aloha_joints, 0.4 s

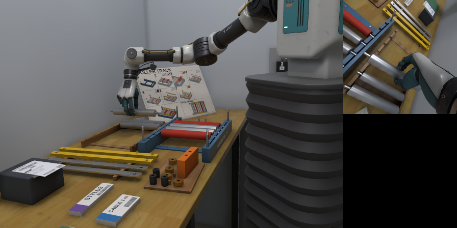R joints 13 61 69 78 -83 -65, 362 -606 110, -19 -20 -96, 66 70 -27, 25, tips 15 28 124, 23 68 125, 6 68 125, -10 41 58, -21 40 52. Torso joints 409. Base. Camera 718 622 380, -39 -89 -22, -91 41 -4
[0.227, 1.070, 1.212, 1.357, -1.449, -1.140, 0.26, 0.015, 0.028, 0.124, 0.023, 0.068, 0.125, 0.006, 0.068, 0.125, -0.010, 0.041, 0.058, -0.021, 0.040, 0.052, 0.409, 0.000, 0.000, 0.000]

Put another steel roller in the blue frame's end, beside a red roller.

[0.085, 1.171, 1.129, 2.003, -1.385, -1.530, 0.11, 0.019, 0.063, 0.108, 0.021, 0.047, 0.118, 0.005, 0.048, 0.117, -0.010, 0.043, 0.056, -0.021, 0.041, 0.051, 0.409, 0.000, 0.000, 0.000]
